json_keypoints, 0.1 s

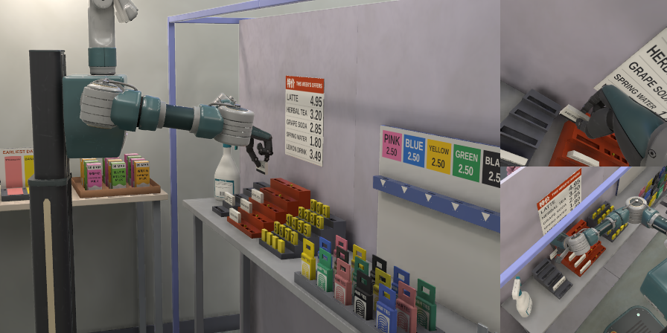R 519 232 174, 15 3 -99, 97 19 15, 0, tips 15 37 124, 16 57 125, 7 44 69, -10 40 60, -21 40 55. Base. Camera 218 -1996 519, 12 98 -16, 99 -12 0
{"arm": {"points": [500.9, 227.5, 292.5, 509.3, 229.8, 172.4, 528.7, 233.6, 175.5], "thumb": [15.3, 36.7, 123.7], "index": [16.0, 57.0, 124.8], "middle": [6.6, 44.2, 68.5], "ring": [-9.8, 40.5, 60.3], "little": [-20.7, 39.5, 54.6]}, "base": [0.0, 0.0, 0.000]}

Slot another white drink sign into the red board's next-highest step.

{"arm": {"points": [507.9, 180.0, 281.6, 512.4, 181.0, 161.3, 531.9, 184.6, 163.7], "thumb": [16.1, 44.1, 121.4], "index": [17.0, 49.2, 122.1], "middle": [6.6, 44.2, 65.9], "ring": [-10.2, 41.0, 57.6], "little": [-20.5, 39.7, 53.2]}, "base": [0.0, -0.2, 0.000]}
